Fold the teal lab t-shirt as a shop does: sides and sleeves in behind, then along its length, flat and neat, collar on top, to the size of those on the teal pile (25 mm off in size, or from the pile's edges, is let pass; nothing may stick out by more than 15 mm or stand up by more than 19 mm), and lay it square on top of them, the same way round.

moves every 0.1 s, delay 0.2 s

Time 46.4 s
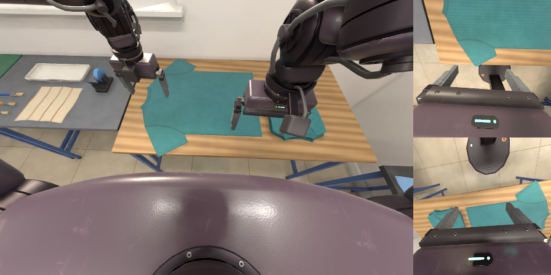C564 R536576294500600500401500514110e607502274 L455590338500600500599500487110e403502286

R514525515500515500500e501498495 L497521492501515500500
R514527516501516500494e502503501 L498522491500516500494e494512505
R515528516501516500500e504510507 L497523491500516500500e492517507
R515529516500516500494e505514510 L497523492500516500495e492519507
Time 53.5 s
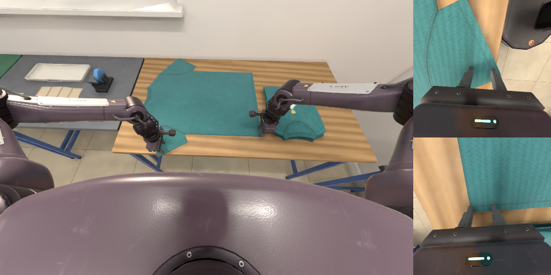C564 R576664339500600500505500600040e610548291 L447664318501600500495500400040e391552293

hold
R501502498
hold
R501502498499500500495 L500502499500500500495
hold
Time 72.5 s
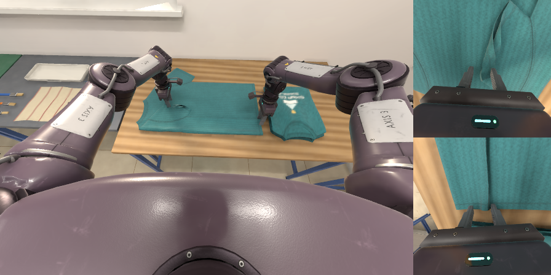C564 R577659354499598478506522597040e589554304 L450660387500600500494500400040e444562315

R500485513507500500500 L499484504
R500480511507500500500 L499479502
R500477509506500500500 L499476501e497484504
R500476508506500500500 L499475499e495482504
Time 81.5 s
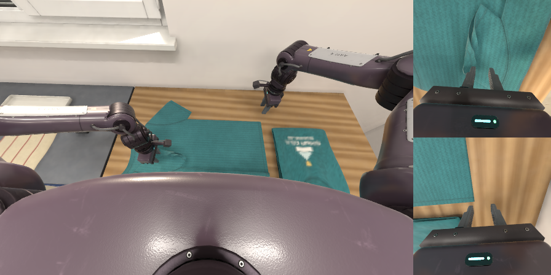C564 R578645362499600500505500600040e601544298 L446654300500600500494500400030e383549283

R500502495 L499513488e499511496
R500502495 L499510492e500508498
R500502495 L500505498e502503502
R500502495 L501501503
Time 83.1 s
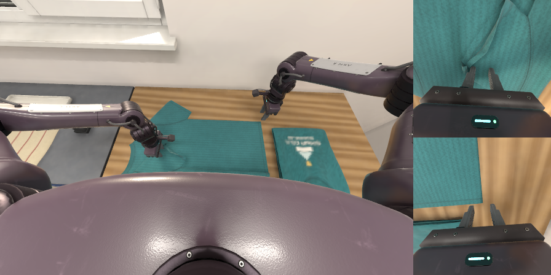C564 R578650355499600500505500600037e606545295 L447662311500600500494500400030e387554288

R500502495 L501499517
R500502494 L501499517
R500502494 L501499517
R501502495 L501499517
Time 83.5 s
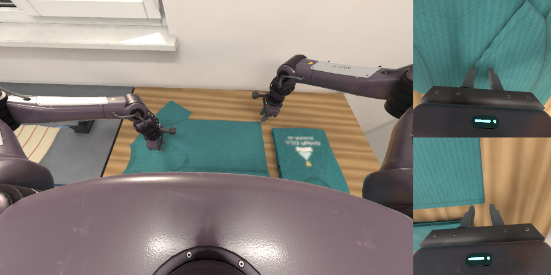C564 R577652353499600500506500600034e606546294 L447663320500600500494500400030e390553292

R501502495 L500500516
R500502495 L500499516
R500502495 L501497515
R500502495 L501495515
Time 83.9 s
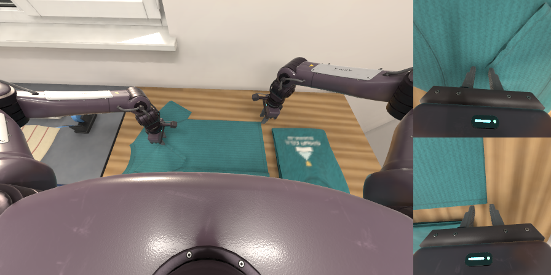C564 R578653351499600500506500600034e607546293 L447663328500600500494500400030e393553295

R500502495 L501492515
R500501495 L500490514
R500501496 L500489512
R499501496 L500488511
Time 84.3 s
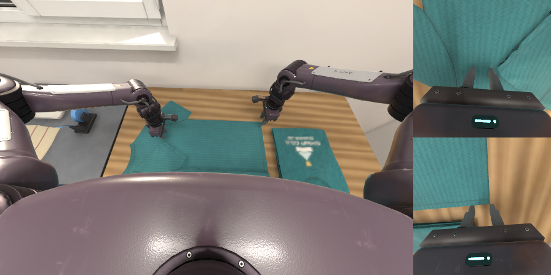C564 R578654349499600500506500600034e608547293 L448660335500600500494500400030e396553298

R499501496 L500488510
R500500497501500499497 L500490508e505493505
R501500498501500499497 L500493505
R500500499500500500500 L500495504
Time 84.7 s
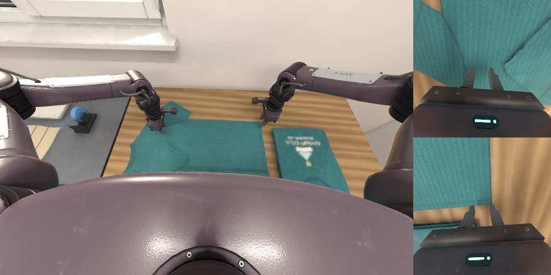C564 R577655348500600500506500600034e609547292 L448655340500600500494500400030e397551299

hold
hold
L500499499
hold
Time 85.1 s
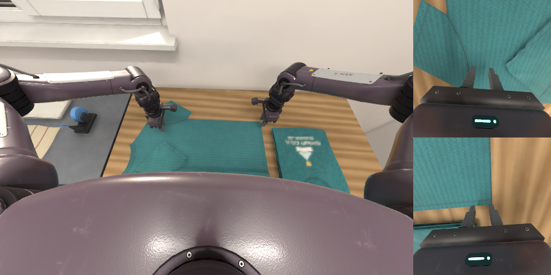C564 R577655348500600500506500600031e609547292 L448654342500600500494500400030e398549300

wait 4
R500499500 L500500500
hold
hold
hold
R500500499 L500499504
R500501499 L500499510
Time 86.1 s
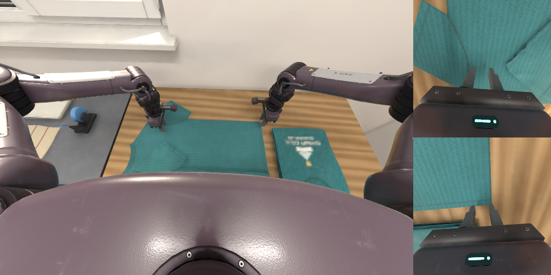C564 R577655348500600500506500600031e609547292 L448654342500600500494500400030e398549300

R500502499 L500499517
R500503500 L500500523
R501503500 L501500526
R500503499 L501500528
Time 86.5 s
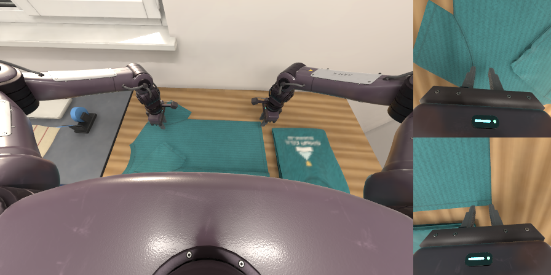C564 R577656349500600500506500600031e609548292 L448654347500600500494500400030e400549302

R500504499 L500500528
R500504499 L500500527501501500500
R500504499 L500500526
R500504500 L500500525
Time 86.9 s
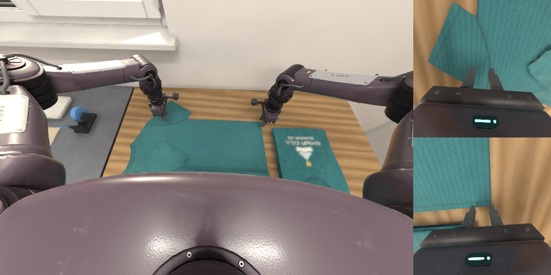C564 R578658349500600500506500600031e608549293 L449654359500600499494499400030e408550307

R500504500 L501501524
R500503499 L501502523
R500503499 L500502522
R500504499 L500502522
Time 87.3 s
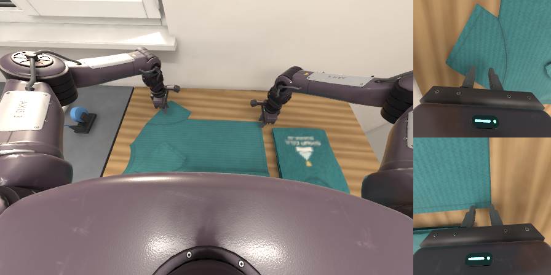C564 R578660349500600500506500600031e607550293 L449655371500600500493500400030e417552311

R500504499 L501504521
R500504500 L501507519
R500503500 L500511515e550523503
R500502499 L499514511500499501500e554529498
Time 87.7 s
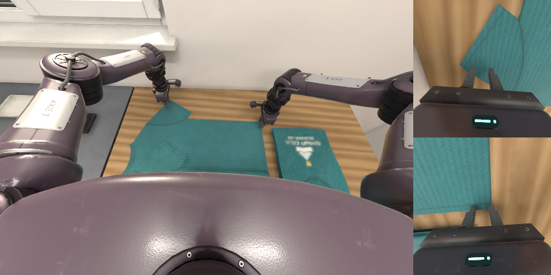C564 R578662349500600500506500600031e607551294 L449657381500600500493500400030e431556315

R500501499 L501510511501500501500e539524495
R499501499 L503505508e517514496
R499500499 L499504500e503506498
R499499499500500500497 Le500503499
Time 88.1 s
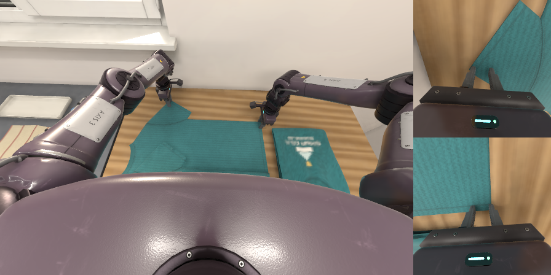C564 R578663349500600500506500600031e606552294 L450662388500600500493500400030e449566314

R499499499500500500496
R499499499500500500509
hold
R500499499
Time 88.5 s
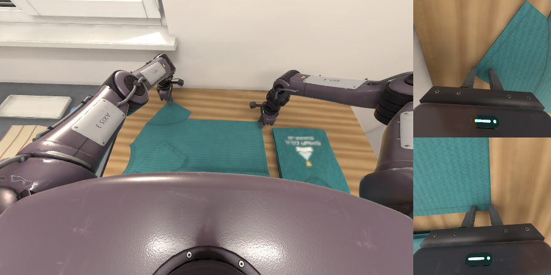C564 R578663349500600500506500600031e606552294 L450664389499600500493500400030e450566314

hold
hold
hold
hold
hold
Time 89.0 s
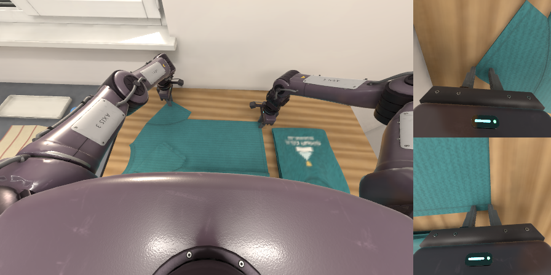C564 R578664349500600500506500600029e606552294 L450664389499600500493500400030e450566314

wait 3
L499498495
L498497494
hold
hold
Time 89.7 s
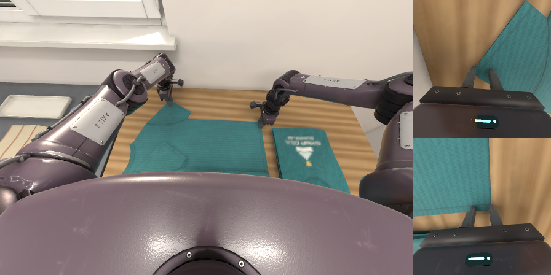C564 R578664349500600500506500600030e606552294 L450664389499600500493500400030e450566314

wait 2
R499500499 L500500496
R499502499 L499501496
R500502499 L499502496
R500502498 L499502496
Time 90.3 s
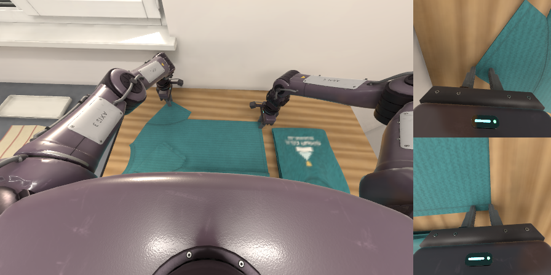C564 R578664349500600500506500600030e606552294 L450664389499600500493500400030e449566315

hold
hold
L500502496
hold
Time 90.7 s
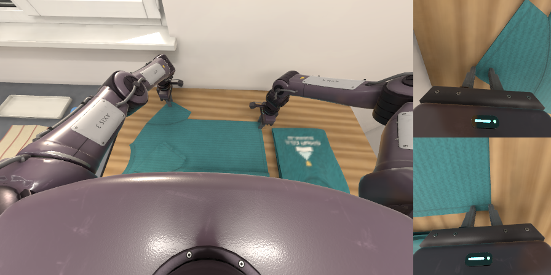C564 R578664350500600500506500600030e606552295 L450664389499600500493500400030e450567315

hold
R500502498500500500496 L499502495500500499496
hold
R499503497500500500492 L499501494500500500492
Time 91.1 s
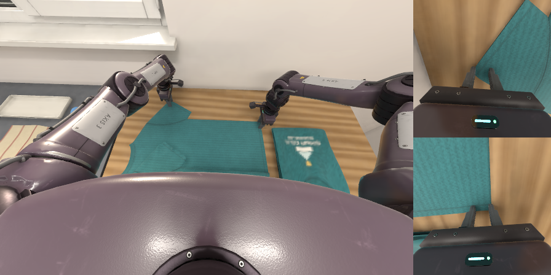C564 R578664350500600500506500600030e606552295 L450664390499600500493500400030e450567315

R499502496 L499501492
R500502495500500500492 L499502492500500500490
R500502496 L500502494500500500496
R500502496500500500496 L499502493499500500494
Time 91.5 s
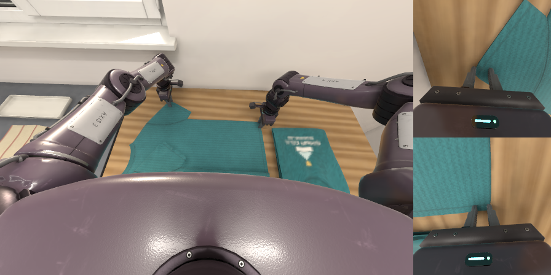C564 R578664349500600500506500600022e606552294 L450664389500600501493501400028e448566315

R500502495 L499501493
R500502495500500500496 L499501493500500500496
R500502495 L499501493
R500502495500500499495 L499501493500500500495
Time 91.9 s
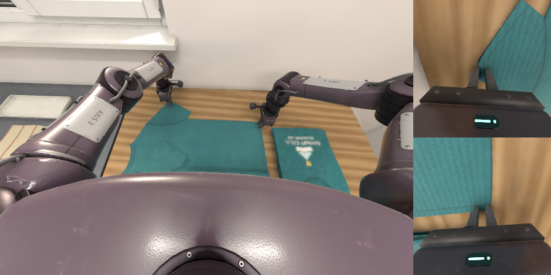C564 R577664349499600500506500600015e607552294 L450664388500600500493500400014e447564315

R500502494500500499495 L499502492500500500495
R500501495500500500495 L499502493
hold
R500502498
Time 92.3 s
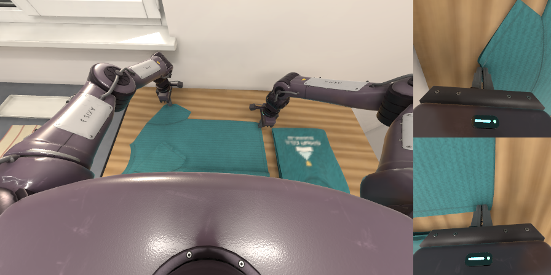C564 R577664347500600501506499600002e607552293 L450664387500600501493501400003e443562316

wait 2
R500498498
R500497498499500500520
R500497498
R499496499500500500540
